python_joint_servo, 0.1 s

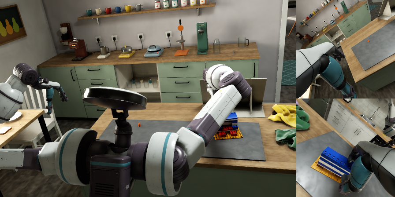R joints 144 31 -129 65 -55 112 9, 783 -342 119, 0 0 -100, -97 -26 0, 28, tips 24 24 133, 25 90 131, 9 54 93. L joints 118 107 -33 131 110 -96 30, 359 460 395, 1 0 -100, -100 1 -1, 119, tips 21 14 152, 30 -130 154, 6 -130 154. Torso joints 374. Base. Camera -707 -433 962, 85 31 -42, 28 -95 -13
right.servo_j([2.507, 0.546, -2.250, 1.139, -0.961, 1.955, 0.156])
right.gripper.move(0.028)
right.move_thumb(0.024, 0.024, 0.133)
right.move_index(0.025, 0.090, 0.131)
right.move_middle(0.009, 0.054, 0.093)
left.servo_j([2.062, 1.867, -0.579, 2.285, 1.921, -1.668, 0.528])
left.gripper.move(0.119)
left.move_thumb(0.021, 0.014, 0.152)
left.move_index(0.030, -0.130, 0.154)
left.move_middle(0.006, -0.130, 0.154)
torso.move(0.374)
base.move(0.000, 0.000, 0.000)

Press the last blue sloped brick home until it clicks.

right.servo_j([2.485, 0.548, -2.250, 1.136, -0.968, 1.927, 0.150])
right.gripper.move(0.031)
right.move_index(0.023, 0.096, 0.137)
left.servo_j([2.055, 1.855, -0.572, 2.282, 1.916, -1.673, 0.536])
